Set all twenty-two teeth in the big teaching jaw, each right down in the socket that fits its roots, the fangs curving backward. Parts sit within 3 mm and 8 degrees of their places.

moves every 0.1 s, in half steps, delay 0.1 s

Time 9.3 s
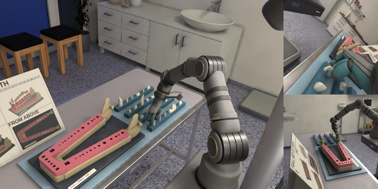C533 R526690484501600500436500423004t513527605i513552605m505537562e565598447

hold
Rm500500497
R500496500t500506498m500500497
R500482500i501494498
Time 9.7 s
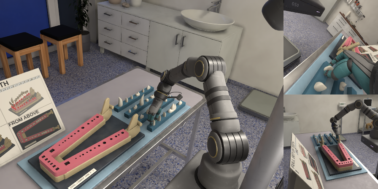C533 R526690484501600500436500423003t513528604i513551605m505537559e565598447

R500460500m500500497
R498428498
R493400495
R480376482m500501498
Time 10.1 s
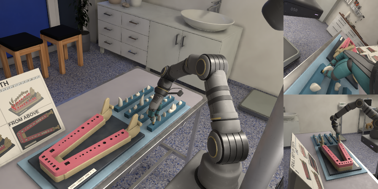C533 R526682484501600500436500423003t513528604i513551605m505537556e565596445

R460362464
R435370439
R412390419
R394418401
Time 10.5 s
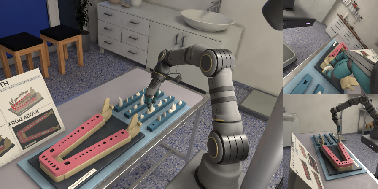C533 R519661478501600501436501423004t513528604i513551605m505538554e565587436

R383442392
R379466387498500502500
R374482385
R374496383
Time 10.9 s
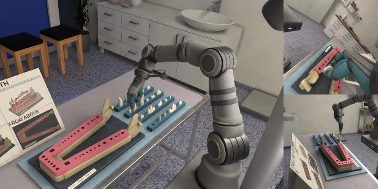C533 R499651460500600500436501423004t513528604i513551605m505538554e562582426

R374506383
R374516383
R374522385
R375530387
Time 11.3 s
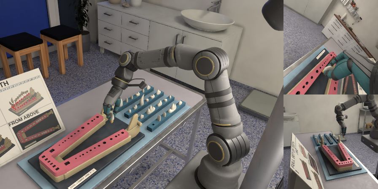C533 R479653441500600500436500423004t513528604i513551605m505538554e556582423

R375534387
R377542387
R377546387
R383554392
